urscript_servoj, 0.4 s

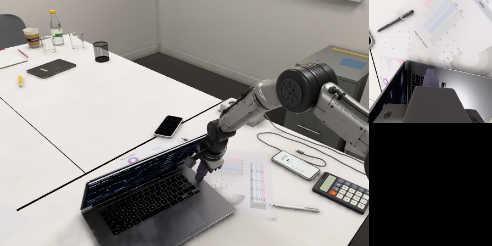R joints 58 40 29 71 0 20 88, 319 -503 28, 19 -30 -93, -54 77 -36, 0. Camera 371 247 694, -1 -85 -53, -100 0 1
servoj([1.0053, 0.6920, 0.5078, 1.2350, 0.0000, 0.3407, 1.5290])
rq_move(255)

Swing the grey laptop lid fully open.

servoj([1.0056, 0.8608, 0.3869, 1.0674, -0.0008, 0.6726, 1.5236])
